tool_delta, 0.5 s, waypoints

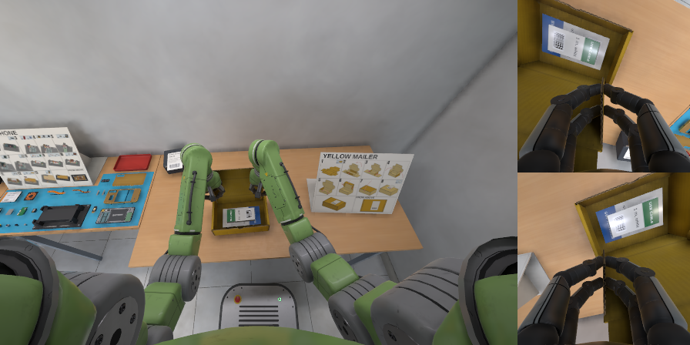R 13 687 393, -1 100 8, -98 -3 19, 0, tips 19 -5 146, 18 7 146, -18 6 147, -18 -6 146. L -183 688 375, 0 100 8, -93 3 -38, 0, tips 19 4 145, 18 -8 145, -18 -7 146, -18 5 145. Base. Head 0 55. Camera 869, 0 82 57, 100 0 0

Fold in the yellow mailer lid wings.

R496485499501504452501t500528482i500463472m500461470r500537473 L495516499499503548500t500475484i500537474m500538471r500466474 B500500500
